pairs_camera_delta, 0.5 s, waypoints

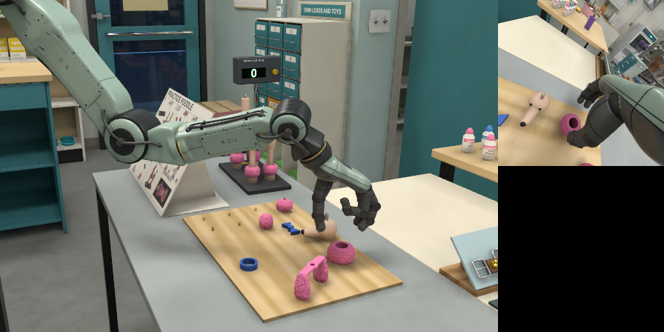R 195 119 1078, -1 95 33, 98 -6 19, 68, tips 19 13 149, 31 99 150, 8 100 150, -13 49 80. Camera 1327, 0 -95 -32

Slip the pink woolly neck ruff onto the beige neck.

position x=+4 y=+28 z=+0 rotation rx=-0.7 ry=+0.1 rz=-0.4 thumb thumb_x=+0 thumb_y=+0 thumb_z=+0 index index_x=+0 index_y=+0 index_z=+0 ring ring_x=-1 ring_y=+0 ring_z=-1
